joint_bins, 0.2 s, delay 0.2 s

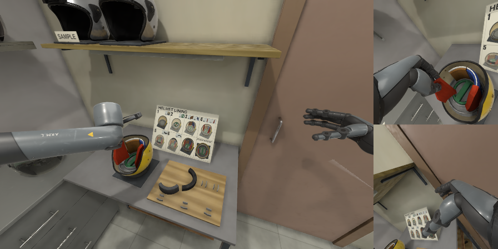R joints -9 38 47 131 89 -63 57, 477 -394 383, 46 86 -23, 89 -45 10, 96, tips 17 -13 122, 29 106 123, 6 107 125, -18 107 121. L joints 88 82 -92 121 54 -79 109, 605 281 225, 10 2 -99, -74 -66 -9, 7, tips 16 -36 123, 24 -58 125, 6 -60 124, -13 -42 56. Torso joints 584. Base. Camera 139 -2 614, 83 -2 -55, -2 -100 0

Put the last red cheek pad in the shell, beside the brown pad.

128 128 128 128 128 128 129 255 128 128 128 128 128 128 128 128 128 128 128 128 131 113 123 111 131 115 149 0 128 128 128 128 128 128 128 128 128 128 128 128 127 128 128 128
